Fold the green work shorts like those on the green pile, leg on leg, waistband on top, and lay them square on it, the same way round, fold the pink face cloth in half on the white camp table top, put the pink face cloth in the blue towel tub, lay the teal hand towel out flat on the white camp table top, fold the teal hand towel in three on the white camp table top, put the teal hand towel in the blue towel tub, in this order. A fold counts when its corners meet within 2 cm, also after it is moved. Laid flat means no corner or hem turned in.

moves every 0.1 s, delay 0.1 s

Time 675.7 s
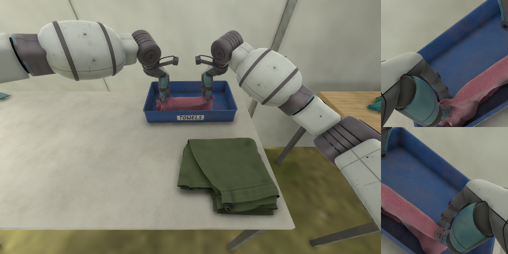C547 R515606403499598479484521597000t524551651i531572655m506569653e599579312 L465605401500598479496479402003t521452653i531429655m505430654e376529313 E500546

R500509500500500501500 L501507500
R500510500 L501507501499500501500
R500509501499500501500 L500505502498499500500
R500507503 L500504503498500500500
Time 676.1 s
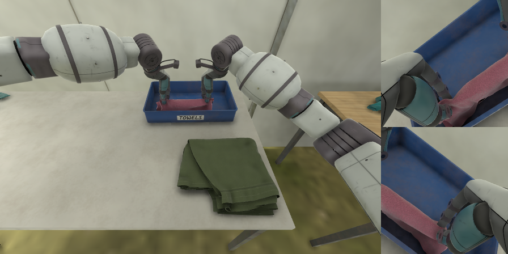C547 R515609403498598479484521597000t524551651i531572655m506569653e600581311 L465608401498598478496478403003t521452653i531429655m505430654e377530313 E500546

R500506504498500500500 L499504504498500500500
R500505505498500500500 L499504504
R499504506498499500500 L499504505499500500500
R500503506 L500503505499500500500
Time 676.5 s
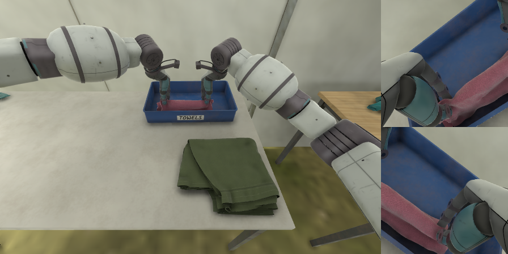C547 R515612405497597476484524596000t524551651i531572655m506569653e597581312 L465610402498597475496475403003t521452653i531429655m505430654e379532315 E500546

R500503505499500500500 L501502504499500500500
R500502503 L500501503
hold
hold
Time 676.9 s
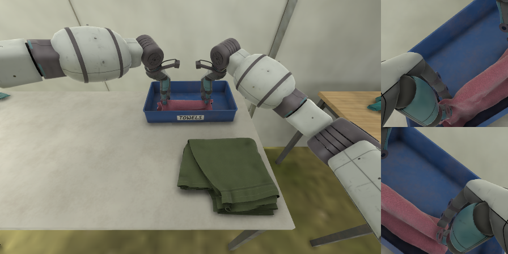C547 R515613407498597474483525595000t524551651i531572655m506569653e596581313 L465610404498597474496474404003t521452653i531429655m505430654e380532315 E500546

hold
hold
R500499504499499499500 L500500502499499500500
R500498508499498499500 L500500505499498500500
